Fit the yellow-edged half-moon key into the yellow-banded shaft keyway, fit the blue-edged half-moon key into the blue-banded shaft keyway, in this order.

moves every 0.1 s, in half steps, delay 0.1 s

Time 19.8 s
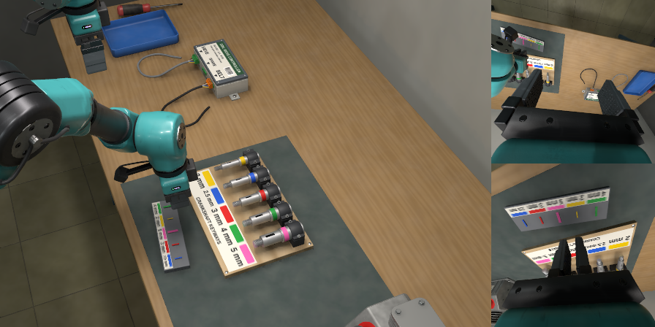C545 R468757474508600501474501597012 L427688514501600500461500592094

R499530514
R499514506
hold
hold
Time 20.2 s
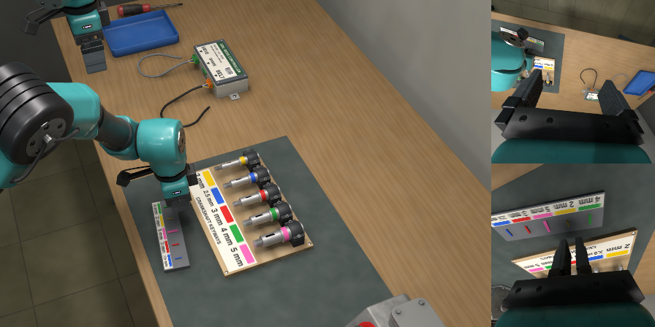C545 R468762477509600502475500597012 L427688514501600500461500592094

R500500498
R496506498500502500500
R490512495
R489522493
R489528493
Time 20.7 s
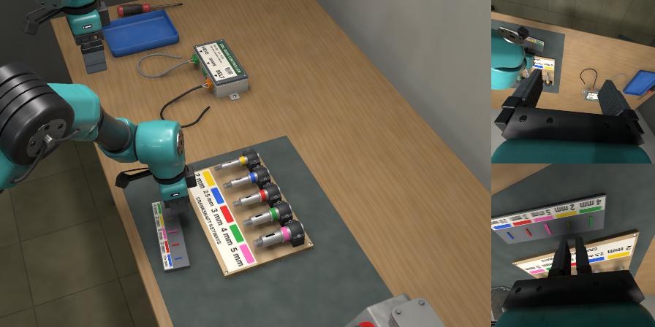C545 R467764476509600502476500597012 L427688514501600500461500592094

R490524495
R496516500
R500514500
R500512500
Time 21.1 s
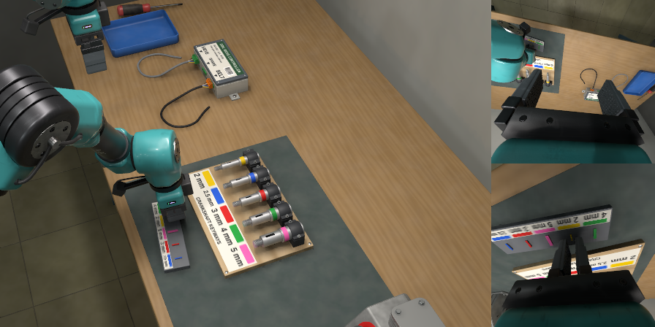C545 R465768475509600502476500597012 L427688514501600500461500592094

hold
hold
hold
R500500500500500500488
hold
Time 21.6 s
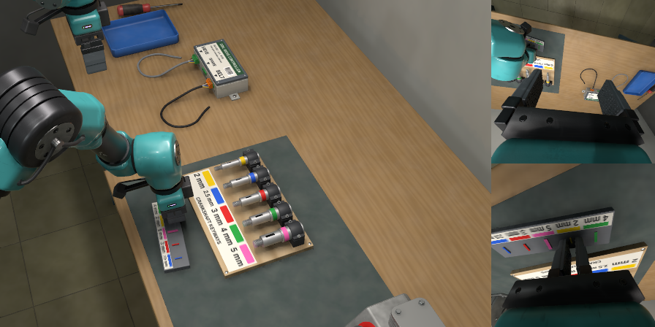C545 R465770475509600502476500597012 L427688514501600500461500592094

hold
hold
hold
hold
hold
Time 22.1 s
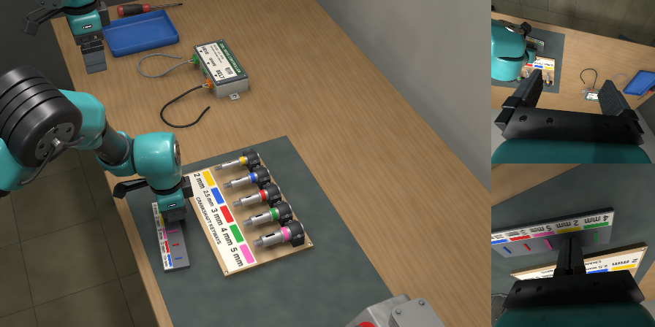C545 R465770475509600502476500597001 L427688514501600500461500592094

R500492500
R502480500
R507466507500498500500
R514456518500496500500
R534452540500494500500
